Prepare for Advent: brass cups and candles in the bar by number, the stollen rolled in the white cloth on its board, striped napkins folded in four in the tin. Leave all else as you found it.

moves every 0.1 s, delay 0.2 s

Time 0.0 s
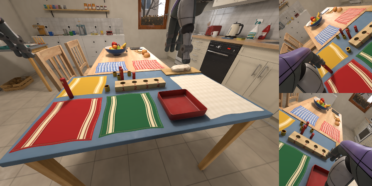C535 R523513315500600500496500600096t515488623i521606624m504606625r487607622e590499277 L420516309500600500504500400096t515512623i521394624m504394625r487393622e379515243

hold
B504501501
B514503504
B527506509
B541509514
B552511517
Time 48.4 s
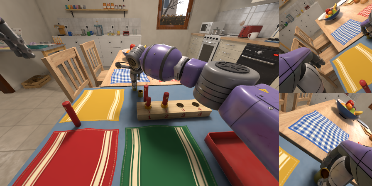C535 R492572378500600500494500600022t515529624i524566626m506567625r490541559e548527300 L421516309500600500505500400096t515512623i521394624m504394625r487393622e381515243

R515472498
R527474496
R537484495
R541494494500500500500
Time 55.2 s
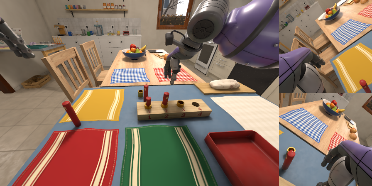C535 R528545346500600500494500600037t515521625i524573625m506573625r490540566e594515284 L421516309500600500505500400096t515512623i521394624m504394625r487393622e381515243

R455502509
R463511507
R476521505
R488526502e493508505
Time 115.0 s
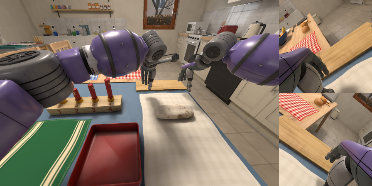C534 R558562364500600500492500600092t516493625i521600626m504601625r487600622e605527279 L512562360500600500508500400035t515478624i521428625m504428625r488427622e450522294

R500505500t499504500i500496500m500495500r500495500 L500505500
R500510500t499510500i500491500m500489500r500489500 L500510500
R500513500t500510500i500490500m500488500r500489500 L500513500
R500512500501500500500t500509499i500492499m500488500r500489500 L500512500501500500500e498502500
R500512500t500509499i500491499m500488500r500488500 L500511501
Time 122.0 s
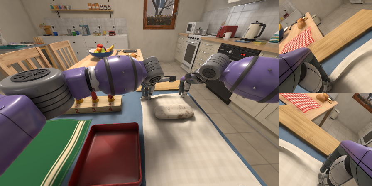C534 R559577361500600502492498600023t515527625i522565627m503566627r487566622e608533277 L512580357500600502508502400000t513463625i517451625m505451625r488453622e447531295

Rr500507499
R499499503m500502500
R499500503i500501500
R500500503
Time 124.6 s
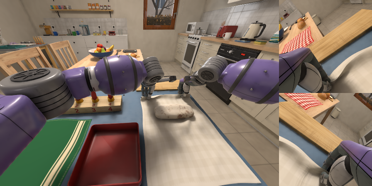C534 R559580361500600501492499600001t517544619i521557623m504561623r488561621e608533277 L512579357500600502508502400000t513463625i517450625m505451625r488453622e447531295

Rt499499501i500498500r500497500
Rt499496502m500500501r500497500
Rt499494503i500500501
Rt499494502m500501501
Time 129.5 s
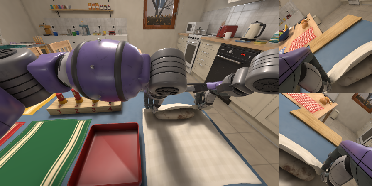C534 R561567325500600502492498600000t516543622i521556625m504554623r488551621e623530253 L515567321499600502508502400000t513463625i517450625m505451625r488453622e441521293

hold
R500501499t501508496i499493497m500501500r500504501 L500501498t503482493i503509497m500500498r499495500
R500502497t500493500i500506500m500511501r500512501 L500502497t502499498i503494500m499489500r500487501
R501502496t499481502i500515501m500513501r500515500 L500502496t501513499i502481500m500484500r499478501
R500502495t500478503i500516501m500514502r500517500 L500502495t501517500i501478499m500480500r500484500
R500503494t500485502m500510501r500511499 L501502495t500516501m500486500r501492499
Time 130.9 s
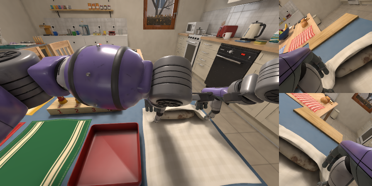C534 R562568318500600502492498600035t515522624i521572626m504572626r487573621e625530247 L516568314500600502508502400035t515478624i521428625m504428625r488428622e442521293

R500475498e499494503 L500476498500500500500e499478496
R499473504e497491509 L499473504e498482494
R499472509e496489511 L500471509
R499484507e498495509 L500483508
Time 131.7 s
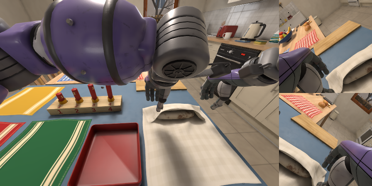C534 R562555319500600502492498600035t515522624i521572626m504572626r487573621e624526250 L516554315500600502508502400035t515478624i521428625m504428625r488428622e442510291

hold
R497500501499500500500t500495500i500505500m500505500r500505500 L496498499
R494499502498500500500t500489500i500510500m500510500r500510500 L491494498
R490498504497500500500t500485501i500515500m500515500r500514500 L486490497
R487498505496500500500t500483500i500517500m500517500r500517500 L482488496
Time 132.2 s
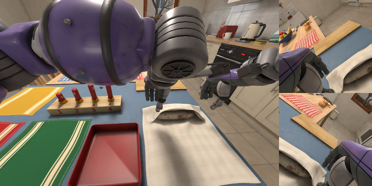C534 R561555319500600501492499600045t515517624i521577626m504577626r487577621e623526252 L514554315500600502508502400035t515478624i521428625m504428625r488428622e440510291

R484498507494500500500t500482500i500517500m500517500r500518500 L477485495499500500500
R482498508493500499500t500483499i500514500m500517500r500517500 L474482494
R480497508493500499500t500487498i500510499m500513499r500509500 L472481494499500500500
R480497508493500499500i500507498r500506500 L471481495499500500500
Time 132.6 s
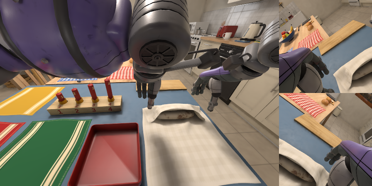C534 R555554321501600493492507599089t515495625i521599626m504599626r487600622e618524261 L505548313500600501508501400035t515478624i521428625m504428625r488428622e432508288

R480497507493500500500r500504500 L470483496
R481498507493500500500 L470484497499500500500e473496486
R480497508493500500500i500503499 L469484498e472496484
R480498508493500499500e480490521 L469485499e473498484
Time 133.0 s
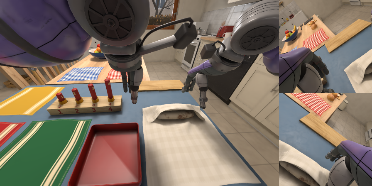C534 R547553324501599483492517598096t515488623i521602625m504606625r487607622e611522271 L493540310500600500508500400035t515478624i521428625m504428625r488428622e421506283

R481500508492500499500 L468487501e474501484
R483503507491500499500 L468488502e474502483
R486509506494500500500 L468488502
R488514504497500500500 L468488502
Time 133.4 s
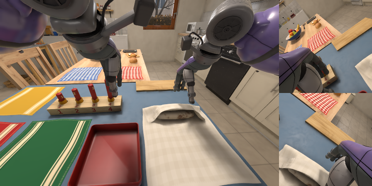C534 R539552326503596472492529596096t515488623i521604625m504606625r487607622e603519280 L480535310500600500508500400035t515478624i521428625m504428625r488428622e409506276

R493518502 L468488502
R496520501 L468488502
R499520501 L469488502
R500518500 L472490502
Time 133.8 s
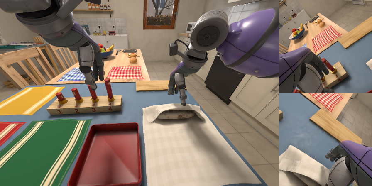C534 R536559327503595469492531595096t515488623i521604625m504606625r487607622e601521282 L467530311500600500508500400035t515478624i521428625m504428625r488428622e400508268

R501515500 L476491502
R501513500 L481493501
R500509500 L486495501
R500506500 L490496501e495499493
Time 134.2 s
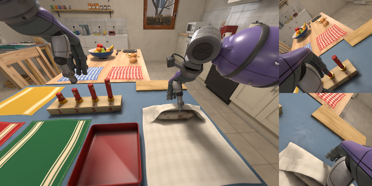C534 R536565327503595469492531595096t515488623i521604625m504606625r487607622e601524282 L457526311500600500508500400035t515478624i521428625m504428625r488428622e395510262

R500503500 Le497499496
L499499500
hold
hold
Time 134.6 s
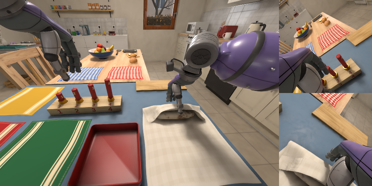C534 R536567327503595469492531595096t515488623i521604625m504606625r487607622e602525282 L454525312500600500508500400035t515478624i521428625m504428625r488428622e393510261

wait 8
R500507500
R500513500
R500516499
R500514498
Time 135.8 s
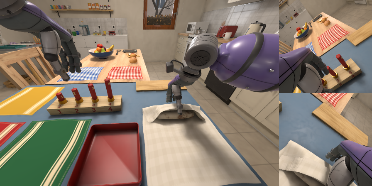C534 R536570327503595469493531595096t515488623i521604625m504606625r487607622e602526282 L454525312500600500508500400035t515478624i521428625m504428625r488428622e393510261

R500511495
R500506494
R500502493
R501501493
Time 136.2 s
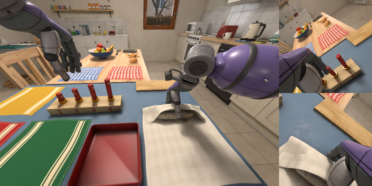C534 R536574326503595469492531595096t515488623i521605624m504606625r487607622e603528281 L454525312500600500508500400035t515478624i521428625m504428625r488428622e393510261

R501499493
R501497495
R500494496i500501500m500500501
R500491496
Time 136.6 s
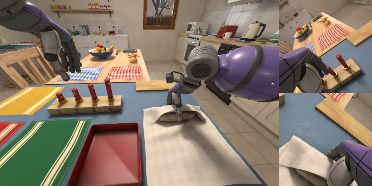C534 R536573323503595469492531595096t515488623i521605624m504607625r487607622e604528280 L454525312500600500508500400035t515478624i521428625m504428625r488428622e393510261

R500488495
R500486494m501498500
R500486493e502490497
R501487492
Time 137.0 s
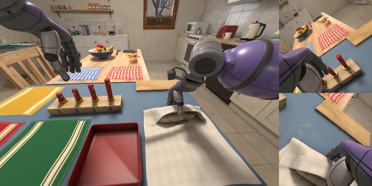C534 R536569321503595469492531595096t515488623i521606624m504608625r487607622e604526280 L454525312500600500508500400035t515478624i521428625m504428625r488428622e393510261

R501488492m500498500
R501489492
R500491492m499500500
R500493493
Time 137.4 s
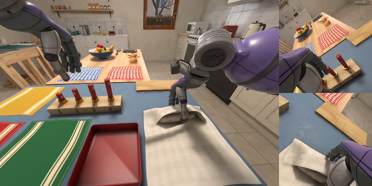C534 R536564318503595469492531595096t515488623i521606624m505606625r487607622e605523279 L454525312500600500508500400035t515478624i521428625m504428625r488428622e393510261

R500496496
hold
hold
R500500500
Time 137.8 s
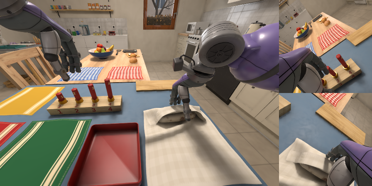C534 R536562316503595469492531595096t515488623i521606624m504606625r487607622e606522278 L454525312500600500508500400035t515478624i521428625m504428625r488428622e393510261

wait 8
Rt500502501i500497501m500499500 L501501500t500501500i500499500m500499500r500499500
R500497500t500512502i500490502m500494500r500494500 L505503500t500502500i500498500m500498500r500497500
R500493500t500517501i500485501m500488500r500488500 L511505501
R501488500i500487500m500488500r500488500 L518508502t500502500
R503486501t500510499i500490499m500488500r500488500 L524510502
R506487501503500500500t500511500i500489500m500488500r500488500 L531513502
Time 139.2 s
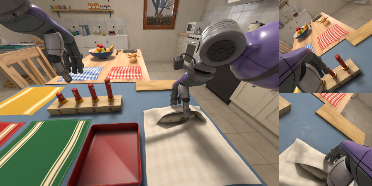C534 R536560316503595469492531595078t515502625i521593626m504597625r487598622e605521278 L457526312500600500508500400039t515480624i521426625m504426625r488425622e395509263

R508490501505500501500t500514500i500487500m500488500r500488500 L535515503e521495520
R511493501507500501500t500506500i500489500m500488500r500488500 L538517503e524495521
R513496502508500501500t500503500i500495500m500495500r500494500 L538516503e526496521
R515497502508500500500t500502500i500497500m500495500r500495500 L539517503
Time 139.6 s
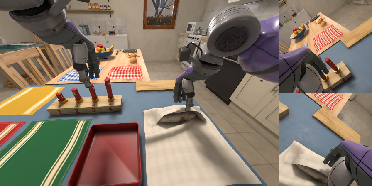C534 R539555317502596473492527596050t515515624i521579625m504582625r487583622e608520275 L470532313500600500508500400040t515481624i521426625m504426625r488425622e404508272

R516497503508500500500m500496500r500496500 L538516504501500500500
R515497503508500500500t500499500i500499500m500499500 L537516504
R515497502508500501500t500505500i500496500m500498500 L537516503
R514497502508500501500t500501500i501500500m500499500 L536515503
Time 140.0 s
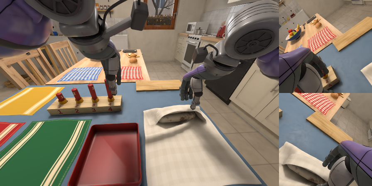C534 R545554319501599485492515599042t515518624i521574625m504575625r487576622e613522269 L486539315500600501508501400040t515481624i521426625m504426625r488425622e416508281

R514497502508500500500t500505500i500497500m500498500 L534515503e529500513
R511498502506500500500t500499500i500502500m500499500 L528512502
R509498501505500500500 L523509502
R506499501504500501500t500499500m500501500 L516507501
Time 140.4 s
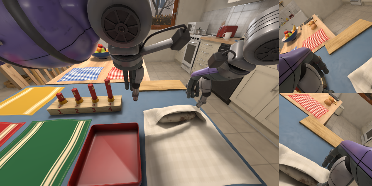C534 R551553320501600496492504600038t515520624i521572625m504574625r487575622e618524263 L500545316500600501508501400040t515481624i521426625m504426625r488425622e428508287

R505499501 L511505501
R503500501501500500500 L506503501
hold
hold
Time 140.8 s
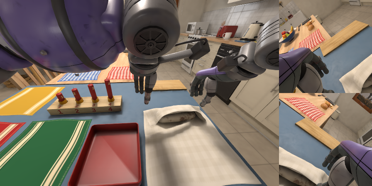C534 R553553321500600501492499600040t515519624i521574625m504575625r487575622e619525260 L506548317500600501508501400040t515481624i521426625m504426625r488425622e433509289

hold
B496499500
B486496500
B472493500
B457489500
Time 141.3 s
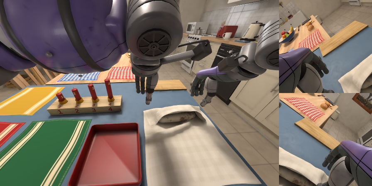C534 R553553320500600501492499600040t515519624i521574625m504575625r487575622e620525258 L507548317500600501508501400040t515481624i521426625m504426625r488425622e434509287

B446487500
B442485500
B441485500
B446486500
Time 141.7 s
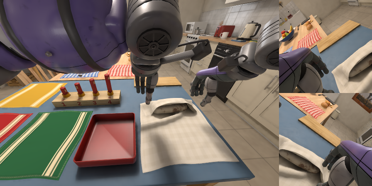C535 R556551311500600501493499600040t515519624i521574625m504575625r487575622e623523246 L510546308500600501507501400040t515481624i521426625m504426625r488425622e437507277

B455489500
B468492500
B483496500
R499501502
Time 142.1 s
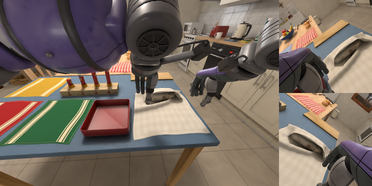C535 R553554314500600501493499600040t515519624i521574625m504575625r487575622e619526251 L506549311500600501507501400040t515481624i521426625m504426625r488425622e433510282

hold
hold
hold
hold
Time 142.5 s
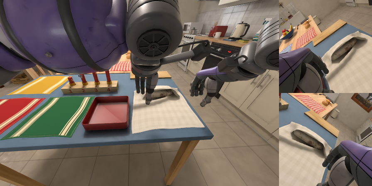C534 R554552320500600501493499600040t515519624i521574625m504575625r487575622e620524258 L507547317500600501507501400040t515481624i521426625m504426625r488425622e434508289

hold
R500502500 L500502500
R500511500 L500513499
R500522499 L499526499
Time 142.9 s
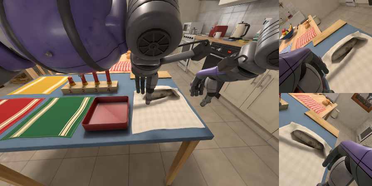C534 R554552319500600501493499600040t515519624i521574625m504575625r487575622e620524258 L508547316500600501507501400040t515481624i521426625m504426625r488425622e434508289

R501527499 L498532499
R501526499 L497531498
R501525499 L496529496
R500523499 L496528496e496511501
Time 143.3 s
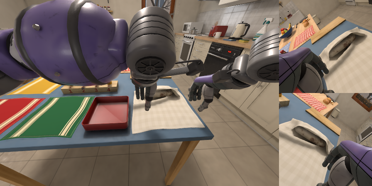C534 R554560319500600501493499600040t515519624i521574625m504575625r487575622e621527256 L507557316500600501507501400040t515481624i521426625m504426625r488425622e433515290

R501521499 L496525497e497511501
R501520498 L497523497501500500500e497511501
R501518499 L497522498
R500515499 L498518498
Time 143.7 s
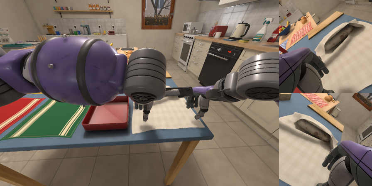C534 R555570318500600501493499600040t515519624i521574625m504575625r487575622e622530255 L506568314500600501507501400040t515481624i521426625m504426625r488425622e431520290

R500515499 L498517499
R500513500 L499515499
R500510500 L500512500
R500508500 L500510500
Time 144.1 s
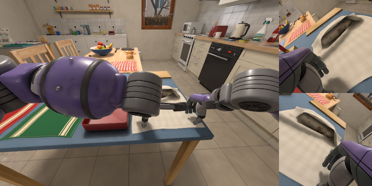C534 R555576318500600501493499600040t515519624i521574625m504575625r487575622e622532254 L505575314500600502507502400040t515481624i521426625m504426625r488425622e431524291

R500506500 L500507500
R500504500 L500505500
hold
hold
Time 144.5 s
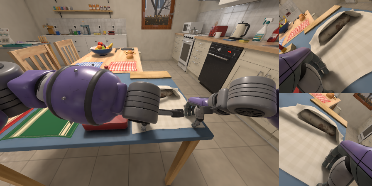C534 R555579318500600501493499600040t515519624i521574625m504575625r487575622e622532254 L505579313500600502507502400039t515481624i521426625m504426625r488425622e431526291

R500503501t500502500i500497500m500497500r500497500 L500503501t500498500i500502500m500502500r500503500
Rt500505500i500495500m500495500r500495500 Lt500496500i500504500m500505500r500505500
R500503502i500495500m500495500r500495500 L500502502i500504500r500505500
Ri500495500m500495500r500495500 Li500504500m500505500r500505500
Rt501504500i500495500m500495500r500495500 L499503502t501496500i500504500m500505500r500505500
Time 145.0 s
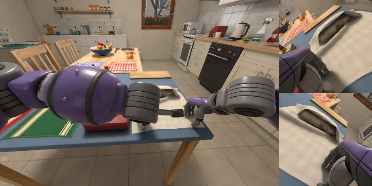C534 R555579318500600501493499600036t514520624i521571625m504571625r487571622e622532255 L505579314500600501507501400036t514480624i521429625m504429625r488429622e431526291

R501503502t501504500i500495500m500495500r500495500 L499503502i500504500m500505500r500505500
Rt501505500i500495500m500495500r500495500 Lt501496500i500504500m500505500r500505500
R500503502t500505500i500495500m500495500r500495500 L500503503t501496500i500504500m500505500r500505500
R500503502t500506500i500495500m500495500r500495500 Lt501495500i500504500m500505500r500505500
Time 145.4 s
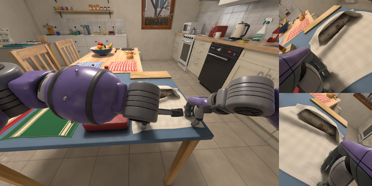C534 R555579319500600501493499600027t515523624i521565625m504565625r487565622e622533255 L505579314500600501507501400028t514478624i521433625m504435625r488435622e431526291

R500503503t500506500i500495500m500495500r500495500 L499503502i500505500m500505500r500505500
Rt500506500i500495500m500495500r500494500 L499503502t500495500i500505500m500505500r500505500
Rt500506500i500495500m500495500r500494500 Lt500495500i500505500m500505500r500505500
Rt500507500i500494500m500495500r500494500 Lt500494500i500505500m500505500r500505500
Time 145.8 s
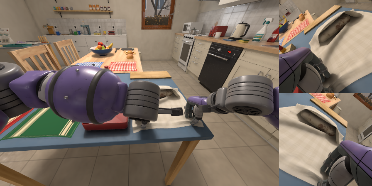C534 R555579320500600501493499600017t515527625i521559626m504559625r487559622e622533255 L505579315500600501507501400020t515475624i521439625m504441625r488441622e431526291

Rt501507500i500494500m500494500r500494500 Lt500494500i500505500m500505500r500506500
Rt501507500i500494500m500494500r500494500 Lt500494500i500505500m500505500r500506500
Rt500508499i500494498m500494499r500495500 Lt500494500i500505500m500505500r500506500
Rt500508499m500495499 Lt501493500i500506500m500505500
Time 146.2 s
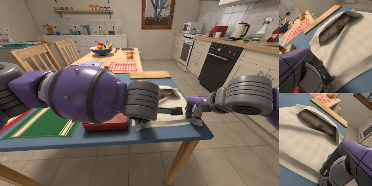C534 R555579320500600501493499600004t515533625i521552626m504552626r487551622e622533255 L505579315500600502507502400009t514470625i521445626m504447626r488448622e431526291

Rt500505499m500499500 Lt501493500i500506499m500504500
Rt501514496i499493498m501496498 Lt501495499i499503499m500501499
R501504501t502523492i498488495m501493497 Lt501486496i499506498m500505498
Rt503528489i498485494m501492496 Lt502477492i498511495m500508496
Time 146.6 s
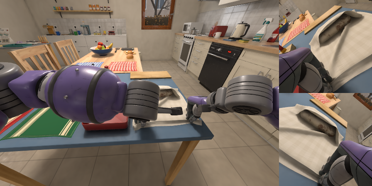C534 R555578320500600501493499600000t515535625i521549625m504549626r487547622e622533255 L505578315500600502507502400002t515468626i522450626m504451626r488452622e431526291

Lt503471489i499513494m501510495
Lm501508496
hold
hold
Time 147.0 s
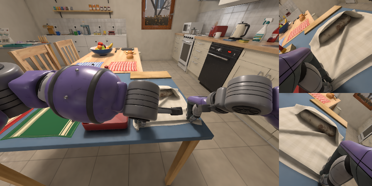C534 R555579320500600501493499600000t514536625i519549625m505548626r487547622e622533255 L505579315500600502507502400000t514465625i517451625m504453625r488453622e431526291

hold
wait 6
R502502500 L499502500
R502500500 L499500500
R502498499 L499498500
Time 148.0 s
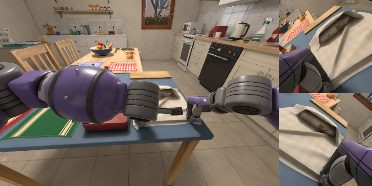C534 R554579320500600501493499600000t513536625i519549625m505548626r487547622e622533255 L505578315500600502507502400000t514465625i517450625m503453625r488453622e431526291

R501495499 L499496499
R501493497 L500493497e500491499
R501492496 L500492496e501490499
R501493494 L500493495e500495500
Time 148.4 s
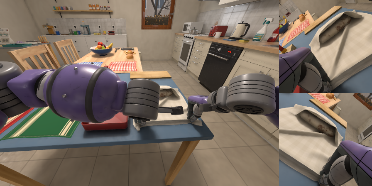C534 R555577319500600501493499600000t513536625i519549625m505548626r487547622e622532255 L505577314500600502507502400000t514465625i517450625m503453625r488453622e431524291

R501496494 L499496493e500499500
R501497494 L499496493
R501497495 L500496494
R501499495 L500499496
